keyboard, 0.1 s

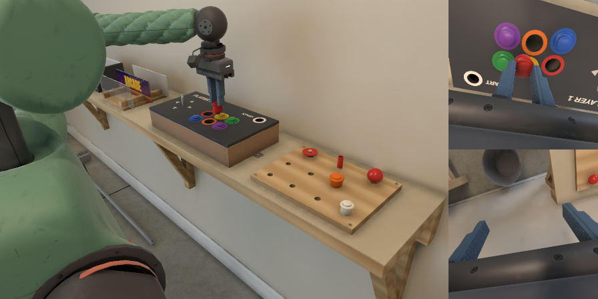R 425 171 428, 0 100 0, -60 0 80, 110. L -45 357 937, 0 100 0, -66 1 75, 23. Camera 491, -3 49 87, 100 7 0

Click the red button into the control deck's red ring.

R> w1 L> a9 w14 x9
